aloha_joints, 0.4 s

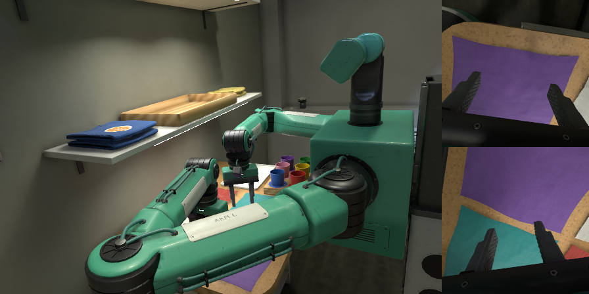R joints 93 14 -86 116 -85 93 -22, 404 38 135, -1 -1 -100, 82 58 -1, 50. L joints 92 59 -89 135 93 -91 -13, 405 233 111, -1 0 -100, 100 2 -1, 90. Torso joints 494. Base. Camera -31 801 601, 52 -80 -30, -85 -52 -10
[1.605, 1.038, -1.551, 2.352, 1.623, -1.595, -0.233, 0.82, 1.617, 0.241, -1.500, 2.029, -1.490, 1.631, -0.392, 0.45, 0.494, 0.000, 0.000, 0.000]

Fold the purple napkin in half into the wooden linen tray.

[1.567, 1.034, -1.571, 2.352, 1.574, -1.571, -0.231, 0.64, 1.585, 0.247, -1.543, 2.038, -1.545, 1.601, -0.175, 0.43, 0.494, 0.000, 0.000, 0.000]
